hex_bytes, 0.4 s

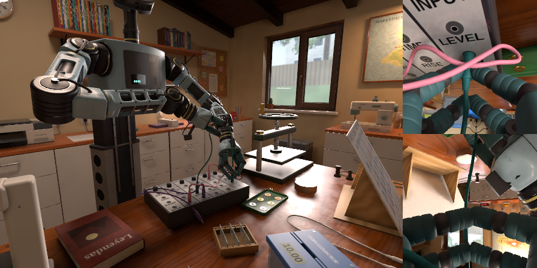R 85 130 744, 84 50 19, -22 0 98, 0, tips 19 -3 107, 19 6 110, -19 5 108, -19 -4 108. L 117 289 752, 13 78 -61, 95 7 29, 3, tips 18 7 129, 19 -12 131, -19 -5 130, -19 5 130. Base. Camera 1135, 0 18 98, 100 1 0

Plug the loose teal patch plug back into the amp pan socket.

81B64F881800800800FFF8008008008008008008008008008008008008117F781C800800800A0C804A768DE8005119678004E797C800B25986800800800
